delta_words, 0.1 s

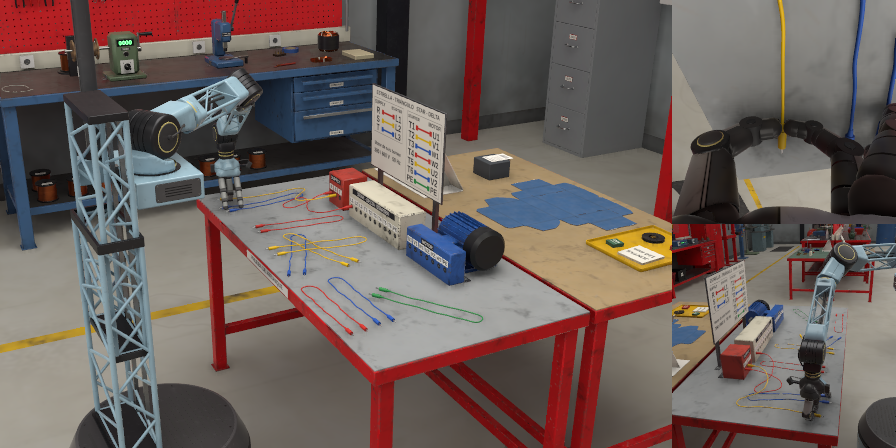R -433 1218 3265, 1 100 -2, 26 -2 -97, 1, tips 0 -15 158, 30 124 157, 0 10 161, -30 125 157. Camera 1222, 0 38 93, 100 0 0

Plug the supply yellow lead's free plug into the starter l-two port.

R down 1 near 1 tipaway 0 close 1t500503499i500493506m500494497r500494505
